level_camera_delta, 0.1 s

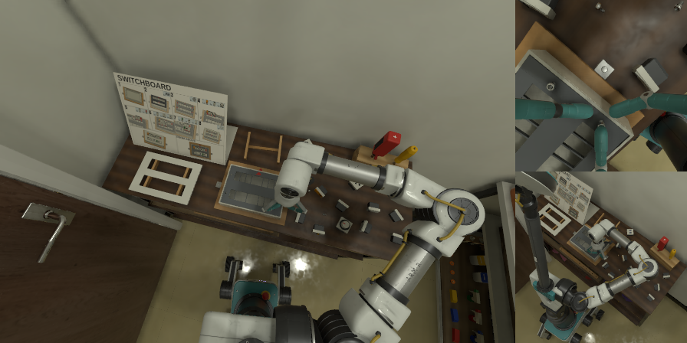R 89 820 181, 0 100 0, -4 0 -100, 21, tips 0 -17 168, 15 9 167, -15 9 167. Base. Camera 861, 0 93 36, 100 0 0

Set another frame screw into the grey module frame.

R501494500500500500499t500500500i500500500m501499500
